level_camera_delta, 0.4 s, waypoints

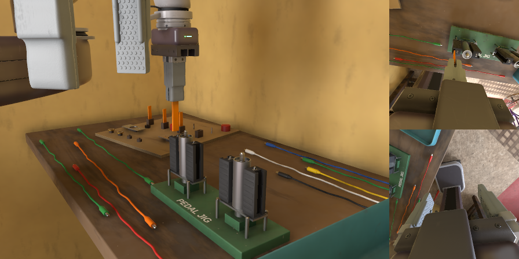R -69 16 256, 0 100 0, -29 0 -96, 94. L -39 102 658, 0 100 0, 56 0 -83, 3. Base. Camera 304, 0 25 97, 100 1 0

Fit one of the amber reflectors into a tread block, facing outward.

R500500500 L500504499500500500497 B500501500
